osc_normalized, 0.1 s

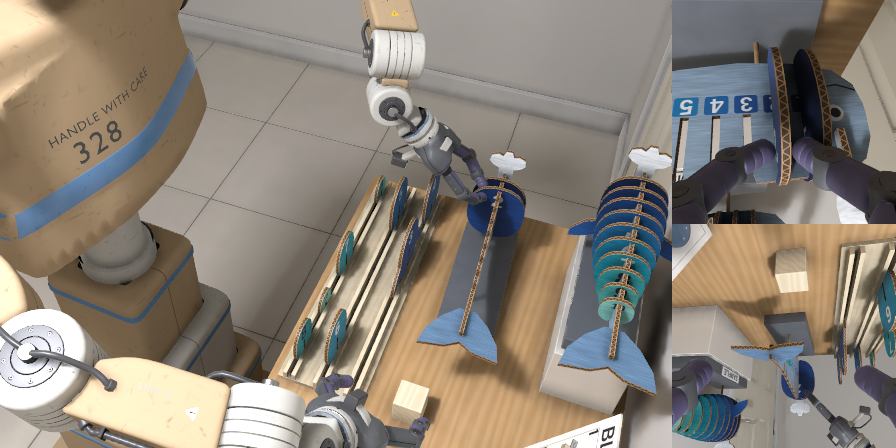R 543 -160 209, 11 74 -67, -99 15 0, 89, tips 0 -53 146, 0 53 146. L 533 310 155, 66 21 -73, -21 97 9, 10, tips 0 14 146, 0 -13 146. Base. Camera 678 -601 1007, -28 63 -73, 91 41 0

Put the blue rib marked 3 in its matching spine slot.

[0.000, 0.000, 0.000, 0.000, 0.000, 0.000, -0.42, 0.000, 0.000, 0.000, 0.000, 0.000, 0.000, -0.032, -0.009, 0.039, 0.000, 0.000, 0.000, 0.82, 0.000, 0.000, 0.000, 0.000, -0.009, 0.001, 0.000, 0.000, 0.000]
